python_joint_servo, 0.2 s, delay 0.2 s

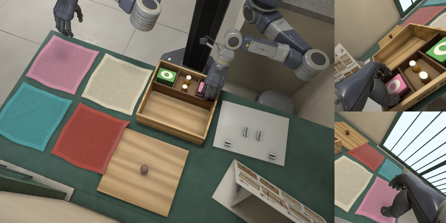R joints -7 106 74 97 -70 -103 -86, 440 -432 242, 0 0 -100, 100 0 0, 62, tips 15 8 125, 21 85 125, 4 86 125, -12 86 122, -28 89 109. L joints 52 91 -88 134 56 -86 83, 386 146 113, 0 0 -100, -100 0 0, 62, tips 16 -9 124, 21 -82 125, 4 -91 126, -13 -83 122, -28 -85 109. Torso joints 502. Base. Camera 949 132 1130, -35 -9 -93, -40 91 7
right.servo_j([-0.124, 1.849, 1.294, 1.698, -1.226, -1.798, -1.496])
right.gripper.move(0.062)
right.move_thumb(0.015, 0.008, 0.125)
right.move_index(0.021, 0.085, 0.125)
right.move_middle(0.004, 0.086, 0.125)
right.move_ring(-0.012, 0.086, 0.122)
right.move_little(-0.028, 0.089, 0.109)
left.servo_j([0.916, 1.592, -1.531, 2.341, 0.974, -1.497, 1.447])
left.gripper.move(0.062)
left.move_thumb(0.016, -0.009, 0.124)
left.move_index(0.021, -0.082, 0.125)
left.move_middle(0.004, -0.091, 0.126)
left.move_ring(-0.013, -0.083, 0.122)
left.move_little(-0.028, -0.085, 0.109)
torso.move(0.502)
base.move(0.000, 0.000, 0.000)

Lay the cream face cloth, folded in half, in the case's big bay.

right.servo_j([-0.123, 1.852, 1.291, 1.696, -1.229, -1.800, -1.494])
right.gripper.move(0.063)
right.move_index(0.021, 0.085, 0.126)
right.move_little(-0.028, 0.090, 0.109)
left.servo_j([0.900, 1.698, -1.266, 2.261, 1.251, -1.520, 1.248])
left.gripper.move(0.051)
left.move_thumb(0.016, -0.020, 0.124)
left.move_index(0.021, -0.077, 0.124)
left.move_middle(0.004, -0.087, 0.125)
left.move_ring(-0.013, -0.081, 0.122)
left.move_little(-0.028, -0.081, 0.109)
torso.move(0.500)
